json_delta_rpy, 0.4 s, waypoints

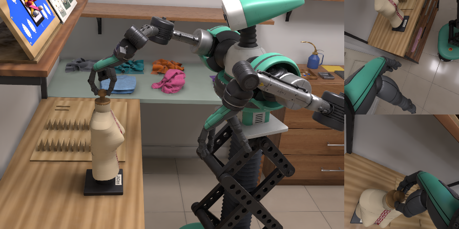R 585 41 371, 2 1 -100, 87 -50 1, 24, tips 15 28 124, 24 67 125, 6 67 125, -10 42 56, -22 42 51. L 338 494 362, -23 27 -93, -60 72 36, 96, tips 15 12 123, 21 -106 124, 4 -106 125, -13 -107 122, -28 -104 102. Base. Camera 843 1387 910, -32 -85 -41, -94 33 6

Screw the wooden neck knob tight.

{"right": {"position": {"x": -1.5, "y": 0.7, "z": -0.4}, "rotation": {"roll": -0.3, "pitch": 0.7, "yaw": -16.6}, "grip": 0.28, "thumb": {"thumb_x": 0.1, "thumb_y": -1.8, "thumb_z": 0.1}, "index": {"index_x": -0.5, "index_y": 1.6, "index_z": 0.0}, "middle": {"middle_x": 0.0, "middle_y": 1.7, "middle_z": 0.1}, "ring": {"ring_x": -0.3, "ring_y": -0.2, "ring_z": 0.3}, "little": {"little_x": 0.6, "little_y": -0.6, "little_z": 0.7}}, "left": {"position": {"x": 0.1, "y": 0.2, "z": -0.2}}, "base": {"forward": 0.0, "left": 0.1, "turn_left": 0.0}}
